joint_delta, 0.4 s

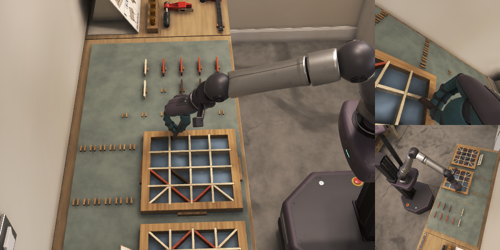R joints -35 38 -41 82 11 32 19, 677 41 71, 1 -5 -100, 95 -32 3, 1, tips 15 40 124, 23 56 125, 6 55 125, -9 41 57, -21 39 52. Torso joints 570. Base. Camera 658 1020 1254, -1 -64 -77, -100 3 -2

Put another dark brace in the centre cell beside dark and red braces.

R260603323454459690835499t501515495i499492497m499491496r499501499l500501499 B500500500
